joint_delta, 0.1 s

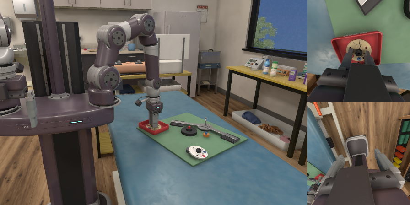R joints -22 -6 23 108 0 55 22, 340 -74 277, 0 0 -100, 0 -100 0, 94. L joints 115 17 44 112 1 7 -21, -53 438 38, 0 1 -100, 100 8 0, 38. Torso joints 602. Base. Camera 943 119 518, -90 29 -33, 30 95 1

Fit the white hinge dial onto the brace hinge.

R500500500500500500500500 L476464480524494533550500 B500500500
